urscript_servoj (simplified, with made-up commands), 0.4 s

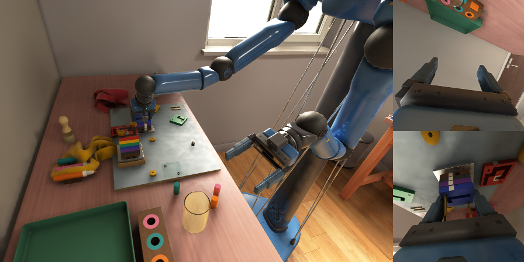R joints -11 50 39 -28 -90 91, 707 -199 82, 8 -46 -88, 98 18 0, 67. L joints 17 -15 144 0 -57 8, 488 341 266, 91 28 -31, -33 93 -13, 94. Torso joints 805. Base. Camera 715 651 626, -25 -77 -59, -97 24 9
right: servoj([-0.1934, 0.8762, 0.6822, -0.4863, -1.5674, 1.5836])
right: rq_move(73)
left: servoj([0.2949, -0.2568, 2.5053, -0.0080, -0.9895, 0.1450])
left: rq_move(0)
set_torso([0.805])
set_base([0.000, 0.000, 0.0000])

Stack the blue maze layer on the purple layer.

right: servoj([-0.1925, 0.8737, 0.6851, -0.4852, -1.5662, 1.5823])
right: rq_move(35)
left: servoj([0.2942, -0.2564, 2.5047, -0.0091, -0.9894, 0.1452])
set_base([0.000, 0.000, -0.0001])
